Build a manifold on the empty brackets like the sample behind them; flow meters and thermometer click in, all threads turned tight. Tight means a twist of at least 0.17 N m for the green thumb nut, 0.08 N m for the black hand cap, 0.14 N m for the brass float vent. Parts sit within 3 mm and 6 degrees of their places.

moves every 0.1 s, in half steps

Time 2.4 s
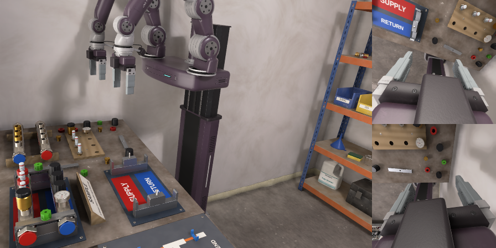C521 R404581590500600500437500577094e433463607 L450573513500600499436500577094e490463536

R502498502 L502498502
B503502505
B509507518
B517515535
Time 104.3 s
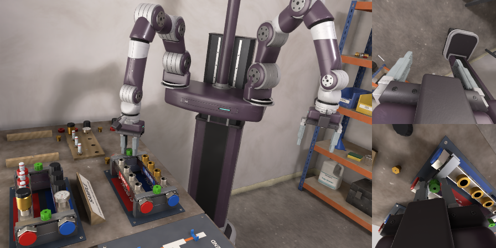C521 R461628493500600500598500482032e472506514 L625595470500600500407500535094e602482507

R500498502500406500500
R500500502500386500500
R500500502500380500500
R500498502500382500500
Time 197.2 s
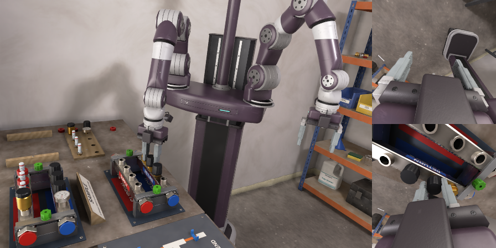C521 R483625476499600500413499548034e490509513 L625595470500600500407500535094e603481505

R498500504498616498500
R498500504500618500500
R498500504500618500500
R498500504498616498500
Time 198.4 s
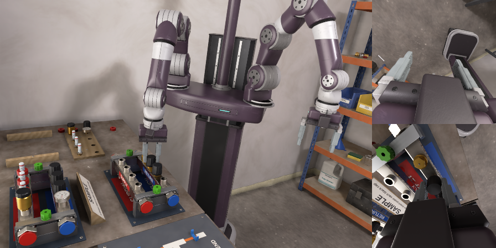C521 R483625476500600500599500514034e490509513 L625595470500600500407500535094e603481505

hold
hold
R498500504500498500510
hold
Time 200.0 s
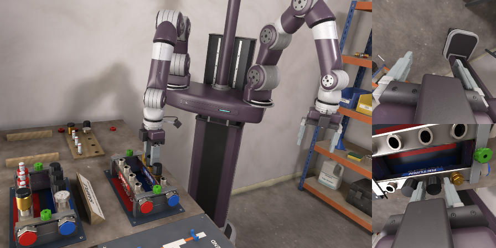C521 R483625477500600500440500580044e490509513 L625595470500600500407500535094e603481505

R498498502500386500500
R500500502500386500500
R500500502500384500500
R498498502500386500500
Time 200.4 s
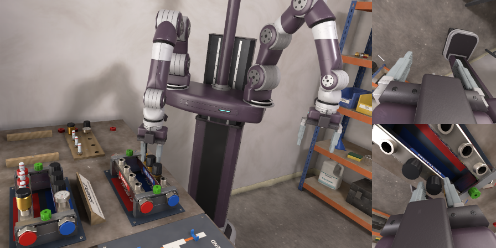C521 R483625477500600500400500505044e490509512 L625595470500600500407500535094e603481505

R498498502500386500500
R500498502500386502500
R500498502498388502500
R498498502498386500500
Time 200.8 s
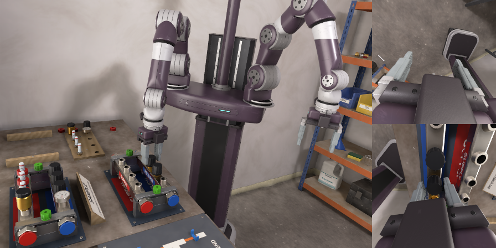C521 R483625477499600500432499427044e490509512 L625595470500600500407500535094e603481505

R498498502500386500500
R498498502500386500500
R500500502500386500500
R500500502500386500500
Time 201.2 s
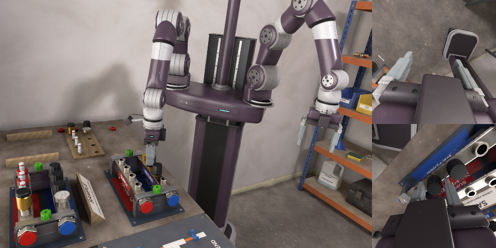C521 R483625477500600500512500401044e489509512 L625595470500600500407500535094e603481505

R500498502500386502500
R498498502500388502500
R498498502500394500500
R498500502500422498500
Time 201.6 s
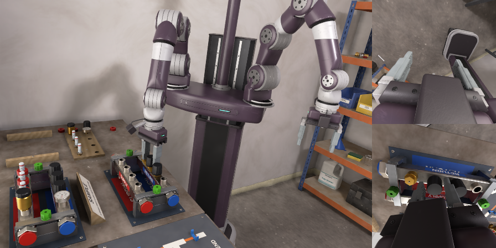C521 R483625476499600500582501443044e490509512 L625595470500600500407500535094e603481505

R500500504500458500487
R500498502498482500500
hold
hold
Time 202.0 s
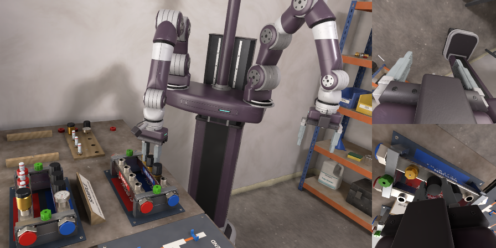C521 R484625476500600500592500461034e490509512 L625595470500600500407500535094e603481505

R498498504500510500496
R498498504500550500500e501504506 Le500498500
R498498504500592500500
R498498504500612500500
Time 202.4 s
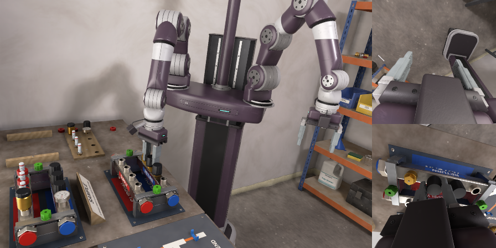C521 R484625476499600500572500431034e490509513 L625595470500600500407500535094e603481505

R498498504500618498500
R498498504500616498500
R498498504500616500500
R498498504500616500500
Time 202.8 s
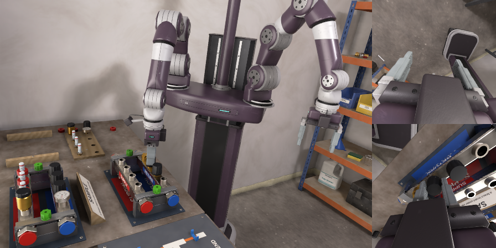C521 R484625476500600500491500400034e490509512 L625595470500600500407500535094e603481505

R498498504500616500500
R498498504500616500500
R498498504500616500500
R498498504500616500500
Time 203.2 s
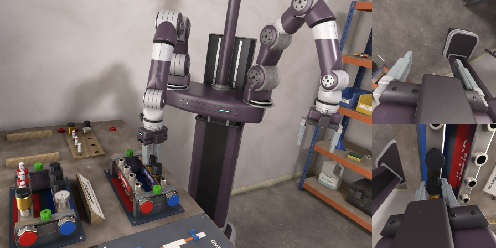C521 R484626476500600500417500444034e490509512 L625595470500600500407500535094e603481505

R498498504500616500500
R498498504500618500500
R498498504500616500500
R498498504500616500500
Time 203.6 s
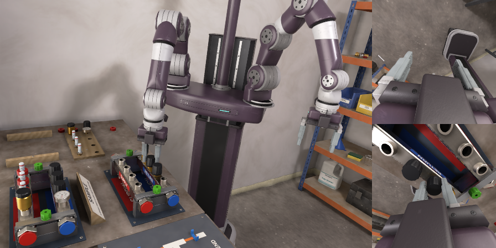C521 R484626476500600500404500528034e490509512 L625595470500600500407500535094e603481505

R498498504500618500500
R498498504500618500500
R498498504500616500500
R498498504500616500500e501504506 Le500498500
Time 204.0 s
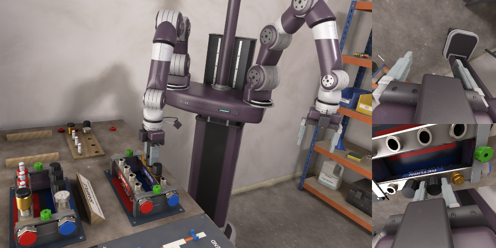C521 R483626476500600500461500592034e489509512 L625595470500600500407500535094e603481505

R498498504500616500500
R498498504500616500500
R498498504500618500500
R498498504500616500500
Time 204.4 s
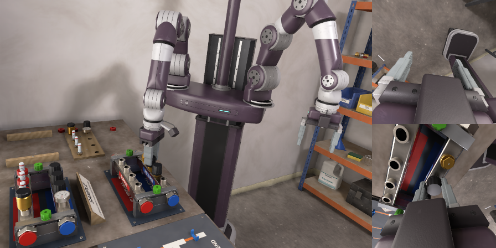C521 R483626476500600500547500588034e490510513 L625595470500600500407500535094e603481505

R498498504500616500500
R498498504500618500500
R498498504500606500500
R498498504500566500500
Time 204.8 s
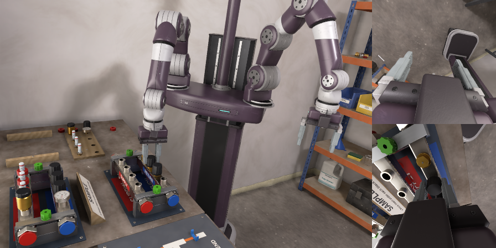C521 R483626476500600500598500522034e490510512 L625595470500600500407500535094e603481505

R498498504500524500500
hold
hold
R498498504500498500510
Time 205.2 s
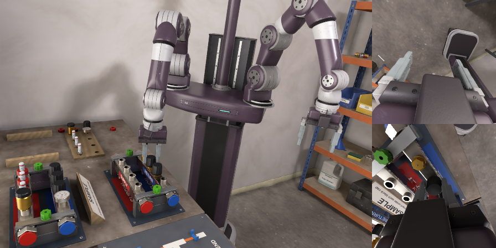C521 R483626476500600500599500511034e490510512 L625595470500600500407500535094e603481505

hold
hold
hold
R498498500500492500500
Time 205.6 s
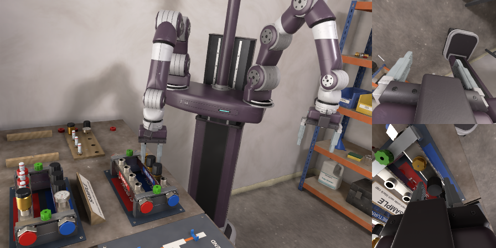C521 R483626477500600500599500511044e490510512 L625595470500600500406500535094e603481505

R498498502500452500500
R500498502500408500500
R500498502498388500500
R498500502498386500500
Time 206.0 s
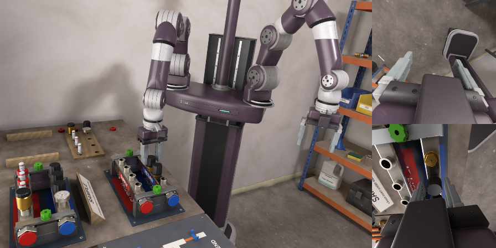C521 R483626477500600500577500564044e490509512 L625595470500600500407500535094e603481505

R498500502500386500500
R500498502500388500500
R500498502500386500500
R498498502500386500500
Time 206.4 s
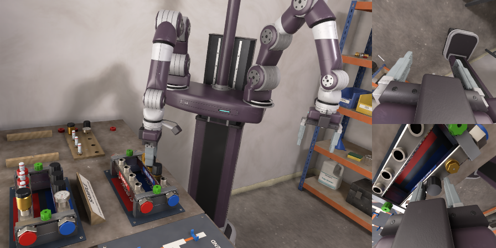C521 R483626477500600500501500600044e489509512 L625595470500600500407500535094e603481505

R498498502500386500500
R500498502500386500500
R500498502500388500500
R498498502500386500500
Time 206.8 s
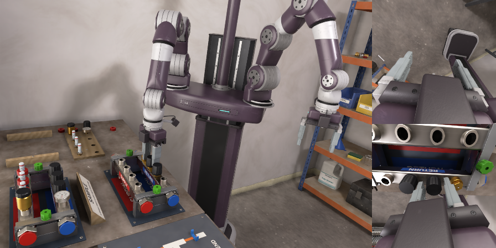C521 R483626476500600500424500565044e489509512 L625595470500600500407500535094e603481505

R498500502500386500500
R500500502500386500500
R500498502498386500500
R498498504498386502500
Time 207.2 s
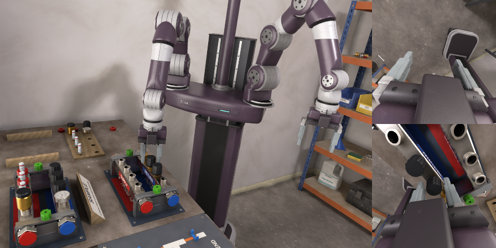C521 R483626476500600500401500484044e489509512 L625595470500600500407500535094e603481505

R498500504500386502500
R500500502500386500500
R500498502500386500500
R498498502500386502500
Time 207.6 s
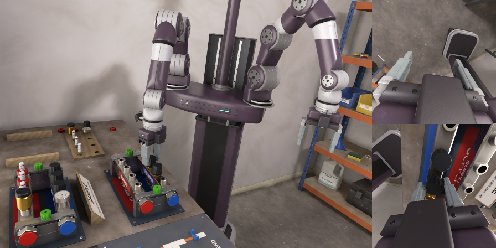C521 R483626476500600500448500415044e489509512 L625595470500600500407500535094e603481505

R498498502500384502500
R500498502500386500500e501504506 Le500498500
R500500504500386500500
R498498502500388500500
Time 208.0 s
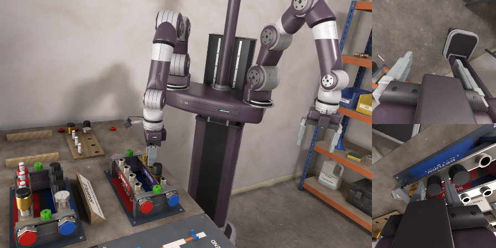C521 R483626476500600500532500405044e490510513 L625595470500600500407500535094e603481505

R498498502500386500500
R498500502500392500500
R500500504500422500500
R500498502500456500487
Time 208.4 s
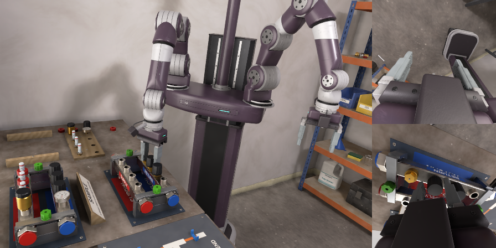C521 R483626477500600500588501453044e489510512 L625595470500600500407500535094e603481505

R498498502498482500500
R498498502
hold
R496498504500510500500
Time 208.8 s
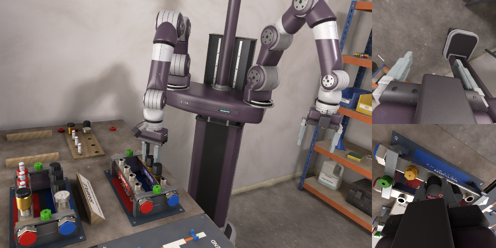C521 R483626476500600500592500461034e490510512 L625595470500600500406500535094e603481505

R498498504500550500496
R498498504500594500500
R496498504500616498500
R496498504500618498500
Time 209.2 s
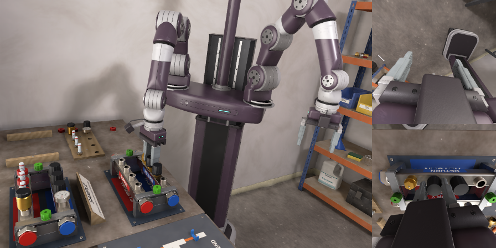C521 R483626476500600500556500417034e490510512 L625595470500600500407500535094e603481505

R496498504500620500500
R496498504500620500500
R496498504500618500500
R496498504500620500500
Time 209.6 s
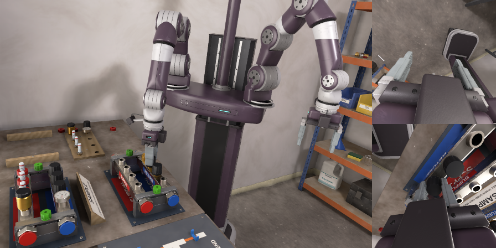C521 R484626476500600500470500405034e489510512 L625595470500600500407500535094e603481505

R496498504500618500500
R496498504500618500500
R496498504500618500500
R496498504500618500500
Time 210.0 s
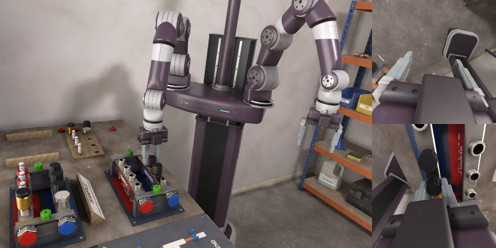C521 R483626476500600500407500463034e489510512 L625595470500600500407500535094e603481505

R496498504500618500500
R496498504500618500500
R496498504498620500500
R496498504498620500500
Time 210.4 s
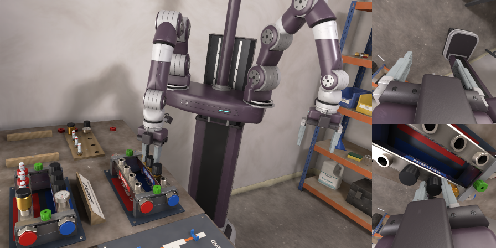C521 R483626476500600500413500549034e489510512 L625595470500600500407500535094e603481505

R496498504500618500500
R496498504500618498500
R496498504500618498500
R496498504500618500500
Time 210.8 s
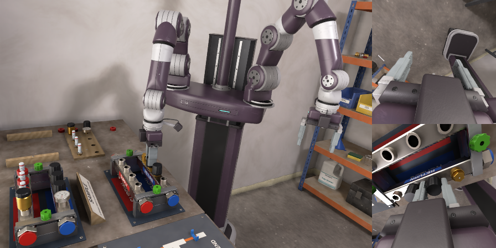C521 R483626476500600500482500598034e489510512 L625595470500600500407500535094e603481505

R496498504500620500500
R496498504500618500500
R496498504500618500500
R496498504500620500500
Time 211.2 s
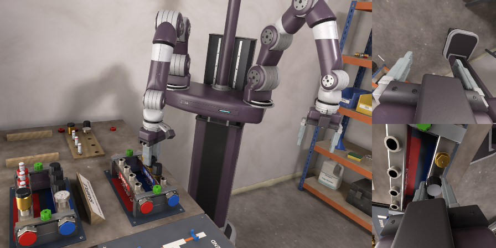C521 R483626476500600500565500576034e489510512 L625595470500600500407500535094e603481505

R496498504500620500500
R496498504500610500500
R496498504500568500500
R496498504500526500500
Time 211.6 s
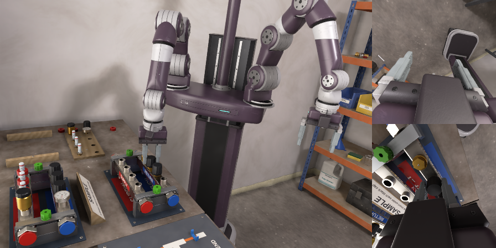C521 R483626476500600500599500513034e489509511 L625595470500600500407500535094e603481505

hold
hold
R496498504500502500510
hold
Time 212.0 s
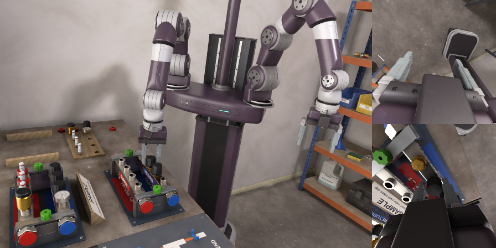C521 R483626477500600500599500511044e489509511 L625595470500600500407500535094e603481505

R498498502500492500500
R500498500500452500500
R500498500500410500500
R500500502500390500500
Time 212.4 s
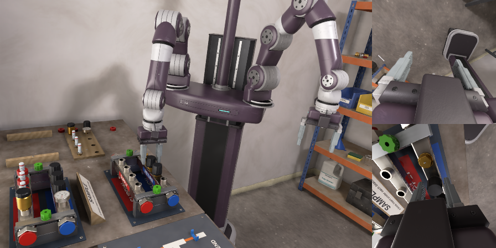C521 R483626476500600500589500545044e489509511 L625595470500600500407500535094e603481505

R498500504500386500500
R498498504498386500500
R498498502498386500500
R500498502500388500500
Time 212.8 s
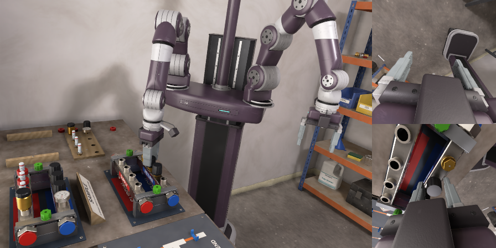C521 R483626477500600500524501597044e489509511 L625595470500600500407500535094e603481505

R500498502500386500500
R500498502500386500500
R498500502500386502500
R498500502500386502500
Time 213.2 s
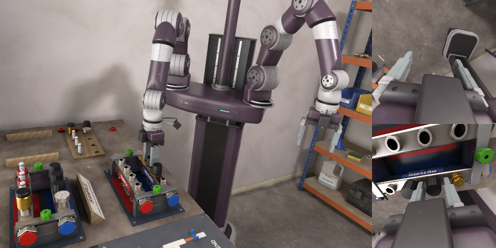C521 R483626476500600500441500581044e489509511 L625595470500600500407500535094e603481505

R500498502500386500500
R500498502500386500500
R498498504500392500500
R498498504500422500500
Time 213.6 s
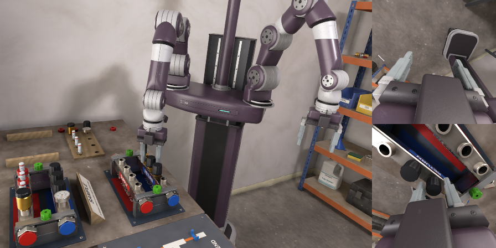C521 R483626477500600500400500509044e489509511 L625595470500600500407500535094e603481505

R498498502500458500487
R500500502500482500500
hold
hold
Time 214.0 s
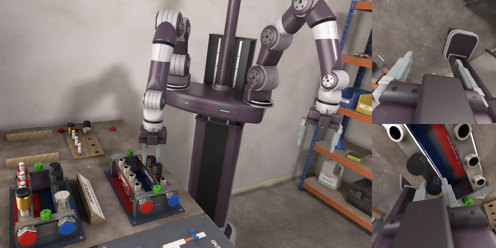C521 R483626477500600500401500489034e489509511 L625595470500600500407500535094e603481505

R496500500500508500500
R496500500500544500496
R496500500500580500500
R496500500500598500500
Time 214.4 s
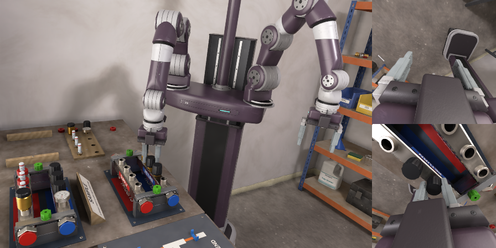C521 R484626477500600500402500520034e489509511 L625595470500600500407500535094e603481505

R496500500500602500500
R496500500500602500500
R494500501500602500500
R494500503500602500500
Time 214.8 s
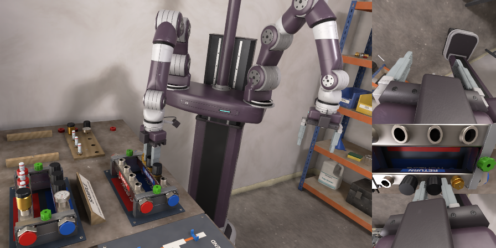C521 R484626477500600500443500582034e489509511 L625595470500600500406500535094e603481505

R494500503500602500500
R494500503500600500500
R494500503500594502500
R494500505500560502500
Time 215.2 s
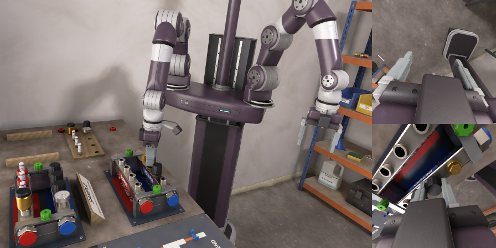C521 R483626476500600500513500599035e489509511 L625595470500600500407500535094e603481505

R498500504498524500500
hold
hold
R500498504500502500511
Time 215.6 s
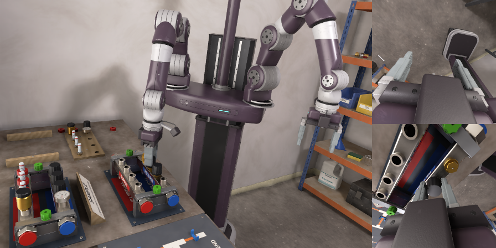C521 R483626476500600500522501597034e489509511 L625595470500600500407500535094e603481505

hold
hold
hold
R498496500
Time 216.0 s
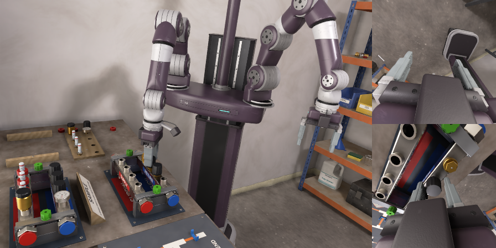C521 R483626477500600500523500597045e489509511 L625595470500600500407500535094e603481505

R498484500
R496468502
R487442511500496500500
R470428523500492500500
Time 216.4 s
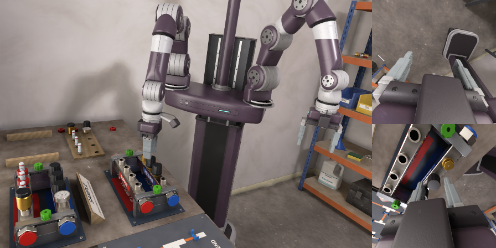C521 R481617478500600499521501598045e489504515 L625595470500600500407500535094e603481505

R440454543500486500500
R411490562502480500500
R398510569502476500500
R396514569500476502500
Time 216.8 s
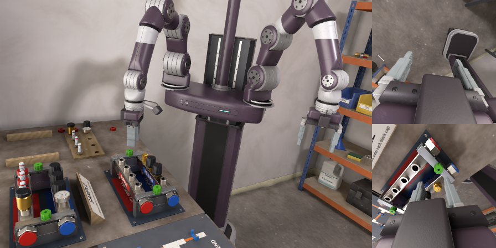C521 R462615491501600499506501600045e480499523 L625595470500600500407500535094e603481505

R398516575500476502500
R405518579502476502500
R407518584502476502500
R411518586500476502500
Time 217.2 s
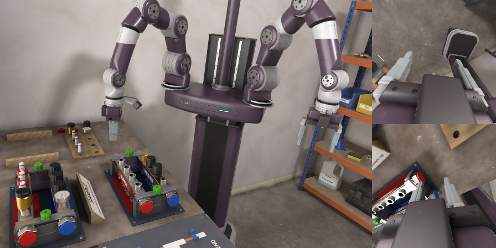C521 R442619508501600499488501599045e466500530 L625595470500600500407500535094e603481505

R418518594500474504500
R422518599502474504500
R429518603502476502500
R433518604502476502503
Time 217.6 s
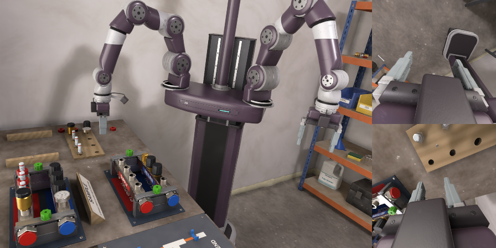C521 R426623529501600499470501595045e454503542 L625595470500600500407500535094e603481505

R433518606502474502500
R437516606502474502500
R437516608502476504500
R437518608502476504500
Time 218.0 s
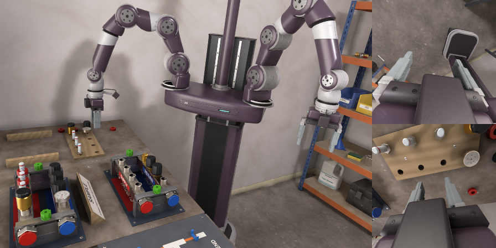C521 R412627551500600499453501588048e445507556 L625595470500600500407500535094e603481505

R437518608502476502500
R437518608502474502500
R437518606502474502500
R439518606504476502500
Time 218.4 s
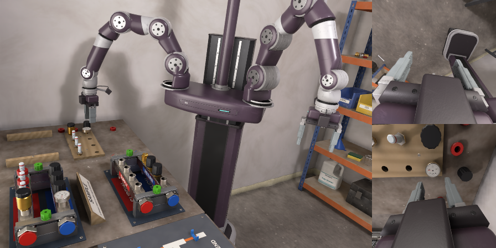C521 R399631574500600499437501577048e437514570 L624595471500600500407500535094e603481505

R442518599504478502500
R449516587502480502500
R467518559502486502500
R485520529502494502500
